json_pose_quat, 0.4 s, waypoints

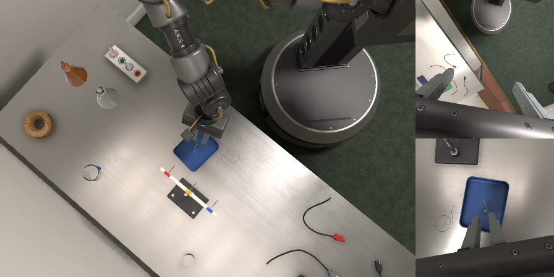R 298 -573 46, 34 -17 -93, -47 -88 0, 16. L 387 -5 543, 0 0 -100, 0 100 0, 110. Camera 451 -566 1143, -13 1 -99, 9 100 0
{"right": {"position": [0.298, -0.573, 0.046], "rotation": [0.045, 0.952, -0.236, 0.188], "gripper": 0.016}, "left": {"position": [0.387, -0.005, 0.543], "rotation": [0.000, 0.000, -1.000, -0.001], "gripper": 0.110}}

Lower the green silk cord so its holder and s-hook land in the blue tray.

{"right": {"position": [0.287, -0.567, 0.109], "gripper": 0.043}, "left": {"position": [0.387, -0.005, 0.544], "rotation": [0.000, 0.000, -1.000, 0.000]}}
